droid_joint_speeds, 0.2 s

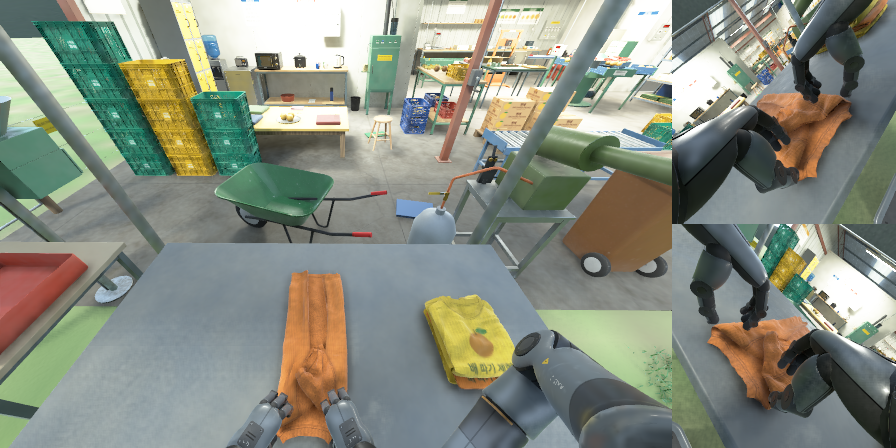R joints 39 36 -127 117 -38 -83 117, 217 2 54, 19 10 -98, 89 41 22, 36, tips 17 20 123, 26 73 124, 6 73 124, -15 73 121. L joints -67 13 -29 132 16 -20 -34, 211 135 52, 19 -9 -98, -89 42 -20, 36, tips 17 -21 123, 26 -73 125, 6 -73 125, -15 -73 121. Torso joints 799. Base. Head 0 42. Camera 134 -1 761, 74 0 -67, 0 -100 0

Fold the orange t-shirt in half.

[-0.04, -0.02, 0.00, -0.14, -0.03, 0.08, 0.06, 0.62, 0.000, 0.000, 0.000, 0.000, 0.000, 0.000, 0.000, 0.000, 0.000, 0.000, 0.000, 0.000, 0.09, -0.01, 0.02, -0.13, 0.04, 0.05, 0.00, 0.62, 0.000, 0.000, 0.000, 0.000, 0.000, 0.000, 0.000, 0.000, 0.000, 0.000, 0.000, 0.000, 0.000, 0.000, 0.000, 0.00, 0.00, 0.00]
